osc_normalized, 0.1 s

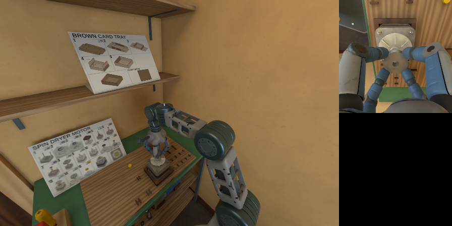R 496 9 197, 0 0 -100, 91 -42 0, 41, tips 0 -30 157, 30 0 157, 0 30 158, -30 0 158. Base. Camera 24 129 727, 80 -33 -50, -38 -93 0

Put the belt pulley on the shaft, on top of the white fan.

[0.000, 0.000, -0.013, 0.000, 0.000, 0.000, 0.67, 0.000, 0.000, 0.000, 0.000, 0.000, 0.000, 0.000, 0.000, 0.000, 0.000, 0.000, 0.000, 0.000, 0.000, 0.000]
